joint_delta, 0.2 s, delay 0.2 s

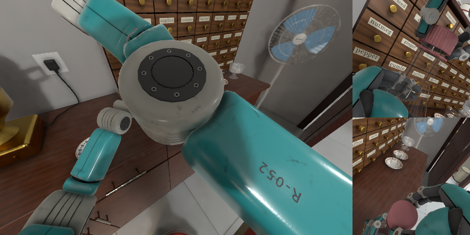R joints 120 -22 -94 11 61 -99 114, 486 -26 256, 46 6 -89, 15 -99 1, 25, tips 10 12 82, 16 47 83, 4 47 83, -6 26 37, -14 26 34. L joints 51 8 -32 84 29 -21 83, 497 -43 191, 32 -95 0, -93 -31 -18, 31, tips 12 0 83, 14 -42 83, 3 -40 83, -8 -46 81, -18 -65 70. Torso joints 282. Camera 132 -22 377, 70 -20 -68, -27 -96 0

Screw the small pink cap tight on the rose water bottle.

R496480499456497514486485t504520494i499490498m499490497r499501500l500500500 L497500499497500505499485t497488501i499508498m500503499r500503499l499500500
